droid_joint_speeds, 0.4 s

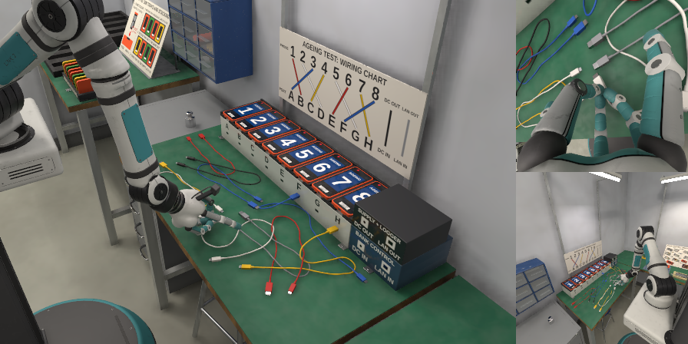R joints 49 45 125 105 37 15, 469 -247 39, 62 17 -77, -74 -19 -64, 1, tips 0 -7 143, 89 -29 145, 8 5 144, -8 5 144, -89 -29 145. Torso joints 737. Base. Camera 89 -1151 861, 42 71 -57, 86 -52 -1

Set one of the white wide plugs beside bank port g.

[-0.08, 0.13, -0.45, -0.17, -0.12, 0.51, 1.00, 0.000, 0.000, 0.000, 0.000, 0.000, 0.000, 0.000, 0.000, 0.000, 0.000, 0.000, 0.000, 0.000, 0.000, 0.000, 0.000, 0.000, 0.000, 0.000]
